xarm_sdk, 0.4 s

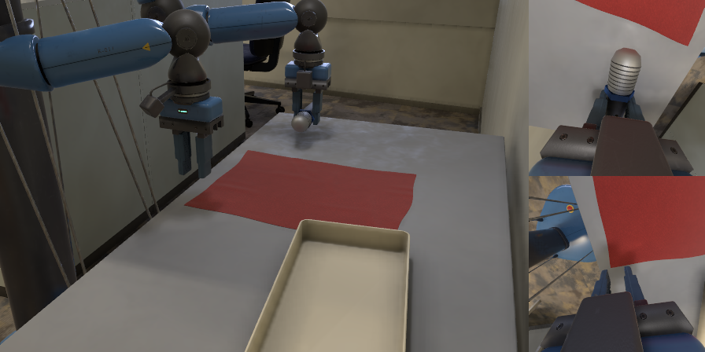R 327 -115 70, 0 0 -100, 99 -17 0, 28. L 466 250 53, 0 0 -100, -100 8 0, 34. Base. Camera 631 -904 428, -20 89 -41, 98 22 -1
right.set_servo_cartesian([327.1, -115.3, 70.0, -179.9, -0.1, 80.2])
right.set_gripper_position(251)
left.set_servo_cartesian([466.4, 250.0, 52.7, 179.9, -0.1, -94.4])
left.set_gripper_position(305)
base.move(0.0, 0.0, 0.0)

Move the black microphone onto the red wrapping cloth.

right.set_servo_cartesian([327.0, -115.6, 70.1, -179.9, -0.1, 80.2])
left.set_servo_cartesian([460.8, 151.4, 64.2, 179.9, 0.1, -96.7])
left.set_gripper_position(215)
base.move(-0.1, 0.2, 0.0)
